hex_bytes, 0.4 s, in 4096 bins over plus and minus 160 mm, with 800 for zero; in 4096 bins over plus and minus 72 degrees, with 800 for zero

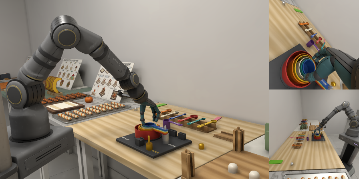R 41 357 1134, -1 100 -1, 77 1 64, 52, tips 12 7 105, 18 71 106, 3 71 105. Base. Camera 444, -1 19 98, 100 6 0

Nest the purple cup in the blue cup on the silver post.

7FC8026AD8008008004B18007F080080080E800800811800800800800
